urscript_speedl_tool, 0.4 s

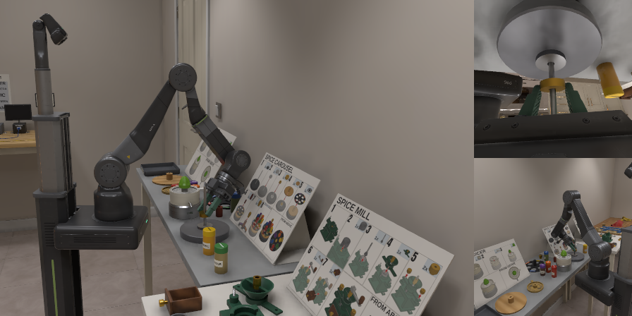R -105 552 1541, -52 74 -42, 63 0 -78, 40. Camera 641, 0 22 97, 100 -2 0

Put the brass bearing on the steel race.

speedl(in_tool([0.055, -0.001, 0.061, 0.00, 0.00, 0.00]), a=5)
rq_move(184)
